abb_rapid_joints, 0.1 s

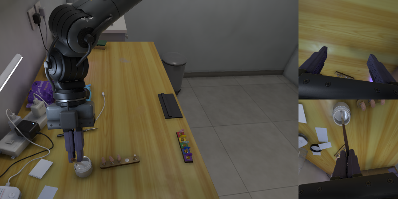R joints 77 18 -112 52 -43 28 43, 609 -97 131, 0 48 -88, -100 0 0, 7. L joints -1 3 -14 107 3 -98 12, 434 167 116, 12 0 -99, 0 100 0, 94. Torso joints 497. Base. Camera 512 207 540, -16 -76 -63, -99 16 7
T_ROB_R: MoveAbsJ [77.3,18.4,-111.7,52.2,-43.1,27.7,43.0], vmax, fine, tool0;
T_ROB_R: g_MoveTo 7.1;
T_ROB_L: MoveAbsJ [-1.2,2.6,-14.3,106.6,2.7,-98.3,11.8], vmax, fine, tool0;
T_ROB_L: g_MoveTo 94.0;
Set_torso [497.2];
Set_base [0.0,0.0,0.0];

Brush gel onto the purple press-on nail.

T_ROB_R: MoveAbsJ [80.3,19.4,-112.5,56.2,-43.3,27.4,45.8], vmax, fine, tool0;
T_ROB_R: g_MoveTo 7.2;
Set_base [0.0,0.1,0.0];
